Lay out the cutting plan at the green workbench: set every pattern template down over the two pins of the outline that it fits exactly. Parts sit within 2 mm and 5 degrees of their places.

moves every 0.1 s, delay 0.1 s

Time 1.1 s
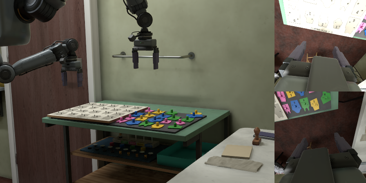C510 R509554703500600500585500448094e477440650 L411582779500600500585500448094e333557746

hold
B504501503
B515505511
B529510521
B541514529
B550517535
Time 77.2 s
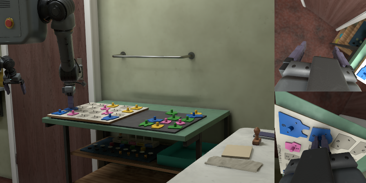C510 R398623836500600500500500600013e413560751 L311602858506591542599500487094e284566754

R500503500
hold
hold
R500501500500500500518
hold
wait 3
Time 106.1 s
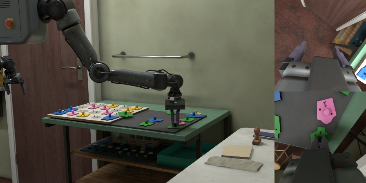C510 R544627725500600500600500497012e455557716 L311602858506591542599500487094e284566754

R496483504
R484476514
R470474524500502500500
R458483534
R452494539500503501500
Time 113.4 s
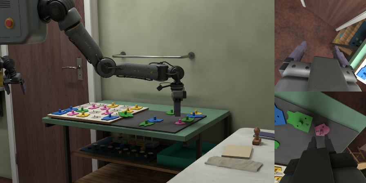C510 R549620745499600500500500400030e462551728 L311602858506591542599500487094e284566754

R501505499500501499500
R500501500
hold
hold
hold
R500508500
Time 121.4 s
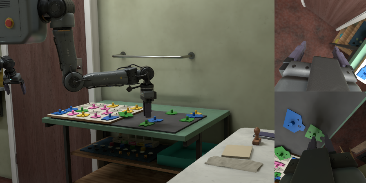C510 R512618737499600500513501401030e425567716 L311602858506591542599500487094e284566754

R522500478499526500500
R514499486500516500500
R507500493500508500500
R502501497500503500500
R500500499
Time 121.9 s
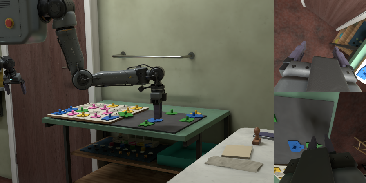C510 R523618727499600500471500404030e434565716 L311602858506591542599500487094e284566754

hold
hold
B504501503
B515506512
B530513524
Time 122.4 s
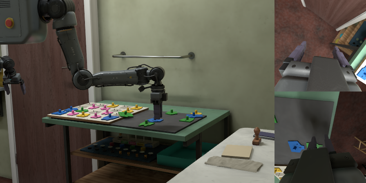C510 R523618728500600500471500404030e434565717 L310602858505591542599500487094e284566755

B539517531
R499500506500500500500 B539516531
R500500499 B529512523
B514506511
hold
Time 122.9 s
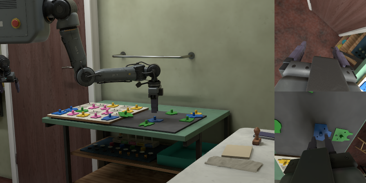C510 R520618766500600500480500402030e433565743 L296601875501590543600500497094e280566767

hold
hold
hold
hold
hold
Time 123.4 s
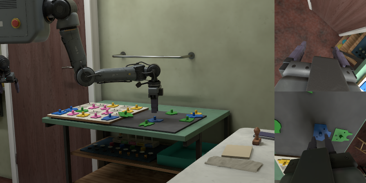C510 R520618764500600500480500402030e433565744 L296602873501591543600500497094e280566767

hold
hold
R500508500
R500516499
R500520499
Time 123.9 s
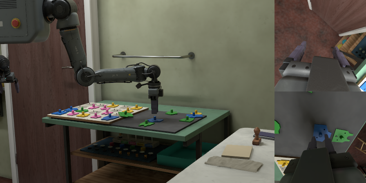C510 R520620764500600500480500402030e433565745 L296602873501591542600500497094e280566767

R500518500500500500470
R500512501
R500506500
R500503500
R500501500
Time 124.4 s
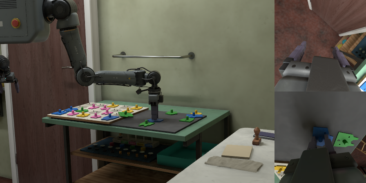C510 R520627764500600500480500402023e433565747 L296602873501591542600500497094e280566767

hold
hold
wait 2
R499491501
R497482504500498500500
R487476516500486500500
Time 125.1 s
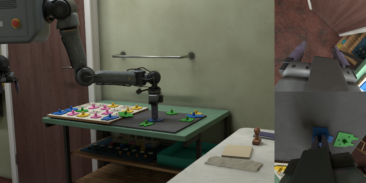C510 R520625764500600500480500402012e433565747 L296602873501591542600500497094e280566767

R475474529500473500500
R465483541500466500500
R461493547500463501500
R459499550500461501500
R459500550501461500500
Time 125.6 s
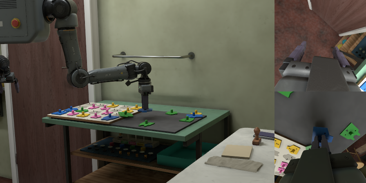C510 R506615781500600499529499404012e424567744 L296602873501591542600500497094e280566767

R458500550501461500500
R458500550500461501500
R459500550500461501500
R460500550501461500500
R459500550501462500500
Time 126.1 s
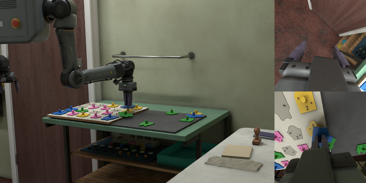C510 R482615808500600499586500450012e417567745 L296602873501591542600500497094e280566767

R459500550500462501500
R459500550500461501500
R460500550501461500500
R459500549501461500500
R459500549500462500500
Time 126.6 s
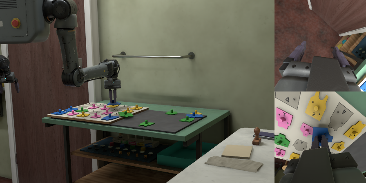C510 R459616835500600500598500521012e418566755 L296602873501591543600500497094e280566767

R459499550500462501500
R459499550500461501500
R459500550501461500500
R460501548501463500500
R465504542500467501500
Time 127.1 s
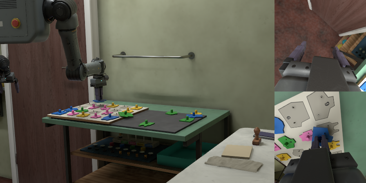C510 R436616861501600500557500582012e419561774 L296602873501591543600500497094e280566767

R472508534500473501500
R483511520501483501500
R492512509501492500500
R498508502
hold
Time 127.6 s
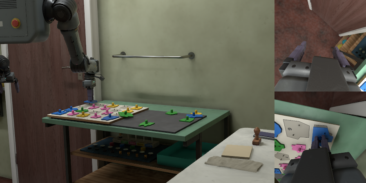C510 R423620876500600500518500598012e422553789 L296602873501591542600500497094e280566767

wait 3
R500500500
hold
R500501500
R501503500
R501505500
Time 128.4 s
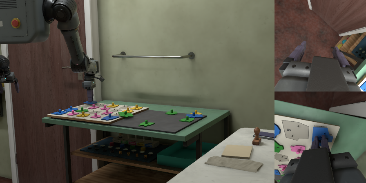C510 R423621876500600500518500598012e422553789 L296602873501591542600500497094e280566767

R500506500
R500506500
R500505500
hold
hold
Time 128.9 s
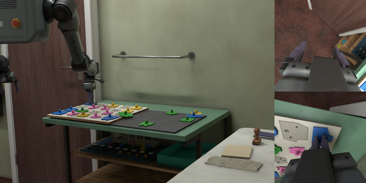C510 R423624876500600500518500598012e423552789 L296602873501591542600500497094e280566767

R500501500500500500518
hold
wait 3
R500500500
R501498500
R503492498500501500500
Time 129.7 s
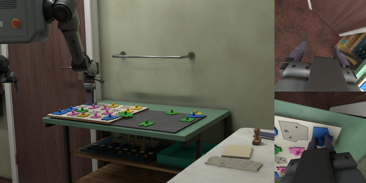C510 R423624876500600500518500598030e423552790 L296602873501591542600500497094e280566767

R509486494500503500500
R525485485500508500500
R542488475500513500500
R552494468500516500500
R555499466499518500500
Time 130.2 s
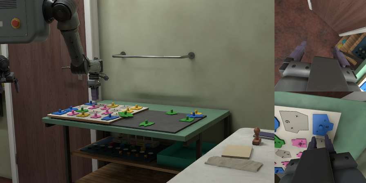C510 R434618870500600500529500596030e423556783 L296602873501591542600500497094e280566767

R556501467499518500500
R557500467500517500500
R557500466500517500500
R557500466500518500500
R556500467500518500500
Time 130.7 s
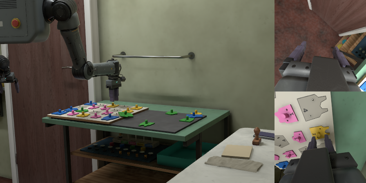C510 R465618852499600500559500580030e428560772 L296602873501591542600500497094e280566767

R556500467500517499500
R557500466499517499500
R557500466499518500500
R557499467500518500500
R556499467500517499500
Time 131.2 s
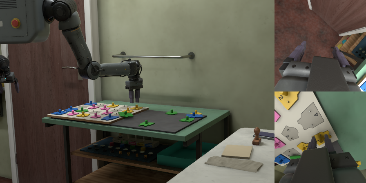C510 R496618834499600500583501556030e438559768 L296602873501591542600500497094e280566767

R556500466500517499500
R557500466500518500500
R557500466500518500500
R555500468500517499500
R548503471499515499500
